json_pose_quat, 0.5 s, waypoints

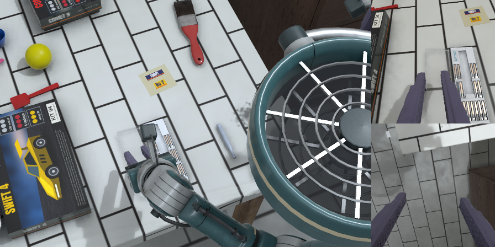R 348 1 225, 1 2 -100, 96 -26 0, 80. L 394 427 60, 68 1 -73, 0 -100 -1, 22. Camera -54 560 1058, 42 -22 -88, -39 -92 4
{"right": {"position": [0.348, 0.001, 0.225], "rotation": [0.006, -0.795, -0.606, -0.009], "gripper": 0.080}, "left": {"position": [0.394, 0.427, 0.060], "rotation": [0.003, -0.931, -0.001, -0.366], "gripper": 0.022}}

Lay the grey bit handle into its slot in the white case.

{"right": {"position": [0.348, 0.000, 0.225]}, "left": {"position": [0.397, 0.240, 0.055], "rotation": [-0.001, -0.933, 0.001, -0.359]}}
